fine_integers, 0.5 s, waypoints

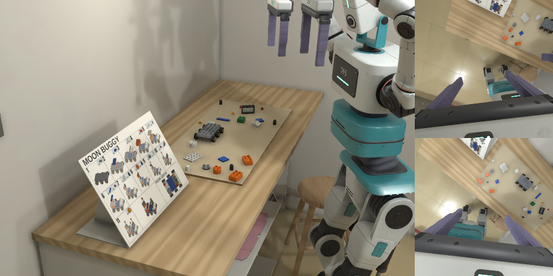R 351 -107 484, 1 0 -100, 0 -100 0, 128. L 324 173 532, 1 0 -100, 0 -100 0, 128. Base. Camera 820 1536 923, -13 -90 -42, -99 14 0
35118,-10697,48416,-31413,-14,-122,12800,32385,17276,53223,-31409,2,-120,12800,0,0,0

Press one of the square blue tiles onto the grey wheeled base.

35692,-10686,48190,-31418,-3,0,12800,32991,17323,52997,-31417,-7,0,12800,8425,232,543
